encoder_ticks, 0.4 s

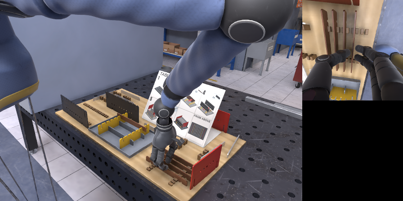R joints 71 94 -118 125 -42 -28 -51, 345 -583 75, 10 -3 -99, -93 34 -11, 12, tips 0 -18 177, 15 17 178, -15 16 179. Torso joints 891. Base. Camera -388 -810 725, 83 34 -44, 38 -92 2
2852,3113,701,3468,1569,1728,1469,12,0,-18,177,15,17,178,-15,16,179,891,0,0,2048

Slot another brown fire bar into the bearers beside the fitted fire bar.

2849,3112,700,3467,1573,1726,1468,12,0,-17,177,15,17,178,-15,17,179,891,0,0,2048
